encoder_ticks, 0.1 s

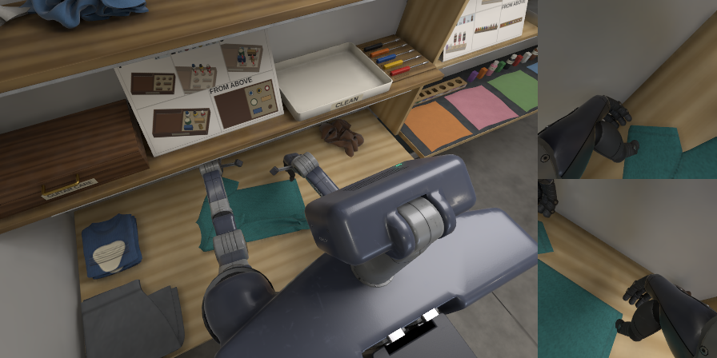R joints 3 20 -17 87 -11 -73 27, 554 -153 84, 0 -1 -100, 98 -21 0, 36, tips 15 21 124, 21 72 125, 4 73 125, -12 73 122, -28 75 109. L joints -7 48 0 38 4 -49 -6, 698 108 50, 0 0 -100, -98 20 0, 36, tips 15 -21 124, 21 -73 125, 4 -72 125, -13 -73 122, -28 -75 109. Torso joints 676. Base. Camera -21 196 1063, 50 -22 -84, -42 -91 -1
2079,2279,1849,3040,1925,1212,2358,36,15,21,124,21,72,125,4,73,125,-12,73,122,-28,75,109,1966,2596,2049,2476,2089,1493,1978,36,15,-21,124,21,-73,125,4,-72,125,-13,-73,122,-28,-75,109,676,0,0,2048

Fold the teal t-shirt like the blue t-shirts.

2082,2258,1849,3020,1918,1253,2364,36,15,20,124,21,72,125,4,73,125,-13,73,122,-27,75,109,1968,2585,2050,2473,2092,1507,1974,37,15,-21,124,22,-73,125,4,-72,125,-13,-73,122,-28,-75,109,676,0,0,2048
